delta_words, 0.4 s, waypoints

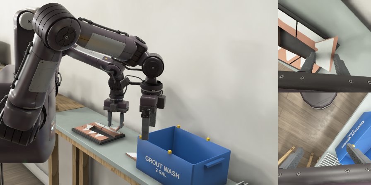R 53 424 1080, 0 100 0, 22 0 98, 110. L -81 627 1633, 0 100 -1, 96 0 -27, 46. Base. Camera 695, 1 27 96, 100 -5 0

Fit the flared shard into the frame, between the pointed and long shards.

R right 0 tipaway 0 L left 55 away 22 ccw 45 close 10 B500500500
